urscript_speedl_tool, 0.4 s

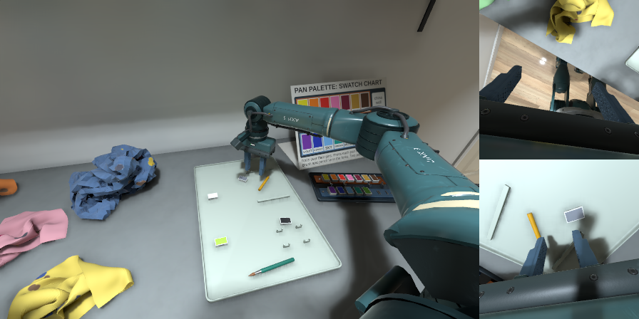R 50 428 535, 0 100 -2, -86 1 52, 41. L -309 196 28, 0 100 0, 87 0 50, 110. Base. Head -30 36. Camera 479, 0 59 81, 100 0 0

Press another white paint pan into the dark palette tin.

speedl(in_tool([0.020, 0.062, 0.007, 0.01, -0.04, -0.19]), a=5) # right
rq_move(161) # right
speedl(in_tool([0.000, 0.000, 0.000, 0.00, 0.00, 0.00]), a=5) # left
rq_move(0) # left
set_base([0.000, 0.000, 0.000])
set_head([0.00, 0.00])
